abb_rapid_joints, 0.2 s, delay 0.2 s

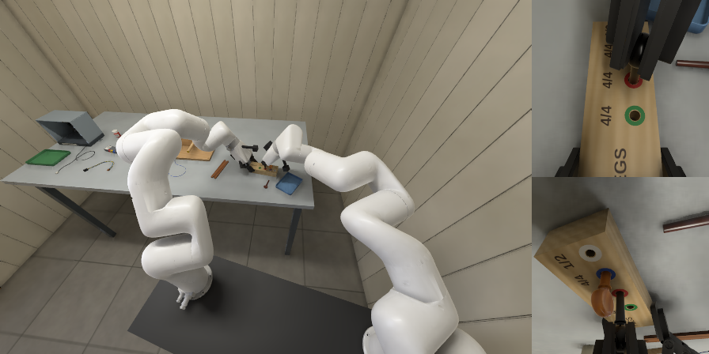R joints 44 55 -4 58 28 41 134, 628 228 89, 18 50 -85, -95 33 -1, 7. L joints -29 36 23 98 29 56 -115, 638 310 32, 3 -61 -79, -100 -5 0, 55. Camera -26 24 706, 65 20 -73, 30 -95 0
T_ROB_R: MoveAbsJ [43.9,54.9,-4.3,58.2,27.7,41.3,134.4], vmax, fine, tool0;
T_ROB_R: g_MoveTo 7.0;
T_ROB_L: MoveAbsJ [-29.0,36.2,22.8,98.1,29.0,56.4,-115.0], vmax, fine, tool0;
T_ROB_L: g_MoveTo 55.4;

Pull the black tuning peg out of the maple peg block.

T_ROB_R: MoveAbsJ [38.9,60.2,0.5,44.4,26.7,54.7,123.3], vmax, fine, tool0;
T_ROB_R: g_MoveTo 0.0;
T_ROB_L: MoveAbsJ [-28.7,36.3,22.6,98.3,28.8,55.9,-114.8], vmax, fine, tool0;
T_ROB_L: g_MoveTo 40.3;
